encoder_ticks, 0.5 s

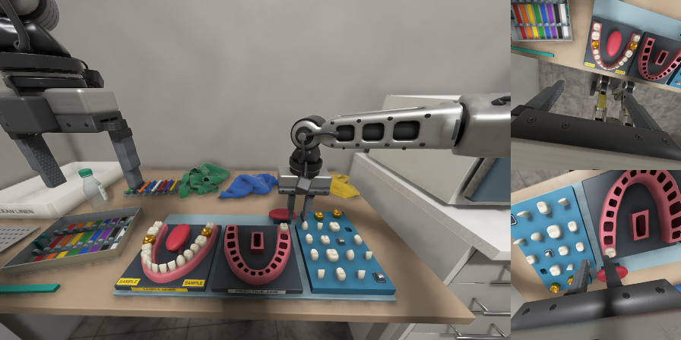R joints 116 25 -113 89 -66 79 -121, 474 -103 106, 0 0 -100, 4 100 0, 26. L joints 139 54 -103 106 -55 108 -126, 352 245 273, 0 0 -100, 0 -100 0, 110. Torso joints 227. Base. Camera 132 1 394, 90 1 -43, 1 -100 0
3370,2334,757,3062,1298,2952,671,26,3627,2665,872,3249,1420,3275,610,110,227,0,0,2048

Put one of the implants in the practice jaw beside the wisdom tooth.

3373,2538,719,3184,1224,2946,588,22,3627,2665,872,3249,1419,3275,610,110,227,0,0,2048
